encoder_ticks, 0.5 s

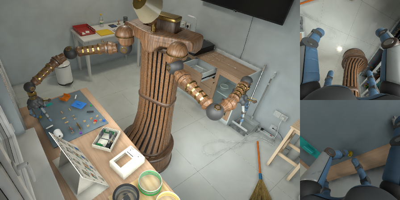R joints 55 84 -114 57 99 -67 -2, 747 -618 41, 0 0 -100, 100 5 0, 22, tips 0 -21 179, 146 0 158, 0 20 178, -143 0 160. L joints 62 76 87 115 -79 -99 53, -153 714 211, 0 0 -100, 66 75 0, 195, tips 0 110 179, 110 0 179, 0 -110 179, -110 0 179. Torso joints 345. Base. Camera 1322 836 1279, -66 -42 -62, -58 82 6
2679,3009,749,2699,3172,1288,2027,22,0,-21,179,146,0,158,0,20,178,-143,0,160,2752,2914,3034,3359,1150,921,2650,195,0,110,179,110,0,179,0,-110,179,-110,0,179,345,0,0,2048

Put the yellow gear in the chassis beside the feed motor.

2676,2996,750,2687,3167,1293,2023,22,0,-21,178,146,0,158,0,21,179,-147,0,157,2752,2914,3034,3359,1150,921,2649,195,0,110,179,110,0,179,0,-110,179,-110,0,179,345,0,0,2048
